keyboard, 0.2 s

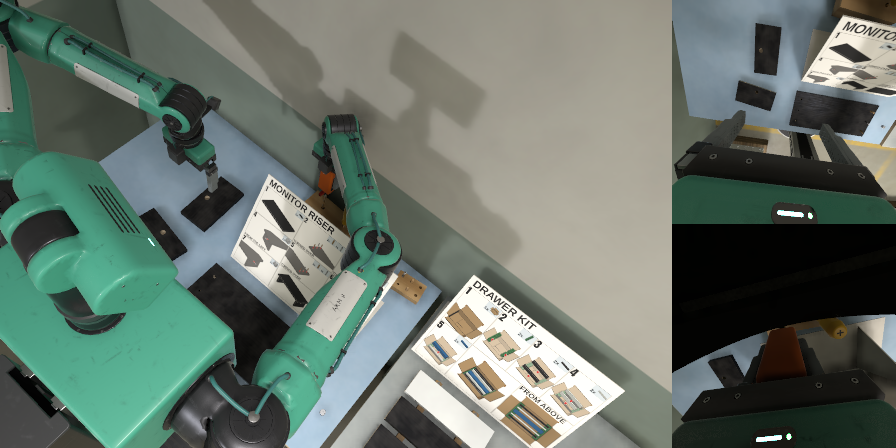R 143 1154 790, 0 100 0, 74 0 -68, 42. L -185 999 677, 0 100 0, 77 0 -64, 110. Base. Camera 1378, 12 86 49, 99 -14 0

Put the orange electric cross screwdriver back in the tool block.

R> d1 f6 x10
